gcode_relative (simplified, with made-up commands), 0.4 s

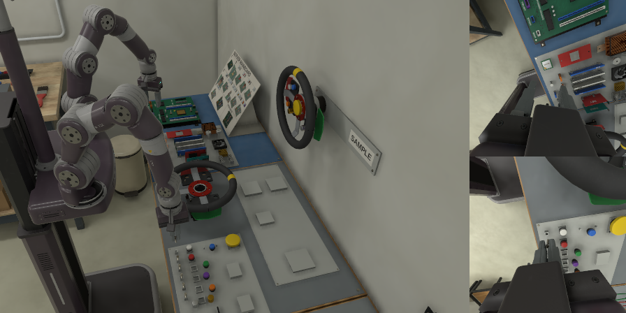R 315 -300 954, 1 0 -100, 100 3 1, 7. L 333 392 1063, 1 0 -100, 87 -50 0, 46. Base. Camera 247 -1178 1951, 23 76 -61, 96 -28 2

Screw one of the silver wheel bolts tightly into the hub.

T1 G91 G1 X40.7 Y58.0 Z70.8 A0.2 B0.1 C32.6 S0.3
T2 G91 G1 X-0.5 Y0.1 Z0.1
